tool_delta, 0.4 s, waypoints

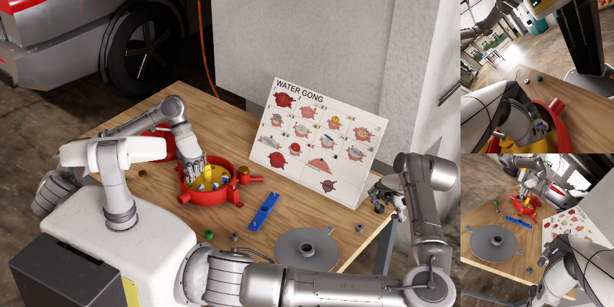R 380 1099 1114, -1 100 0, -58 0 81, 24, tips 15 23 122, 17 78 124, 7 47 80, -11 44 72. L -171 1202 1402, 0 100 0, -50 0 87, 4, tips 16 -35 134, 17 -63 136, 7 -48 72, -11 -45 64. Base. Camera 1273, -2 62 78, 100 3 0

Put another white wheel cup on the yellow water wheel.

R500500500t499500500i500500500m500500500r500500500 L503501510500500500496t499493498i501507498m500500500r500500500 B500500500
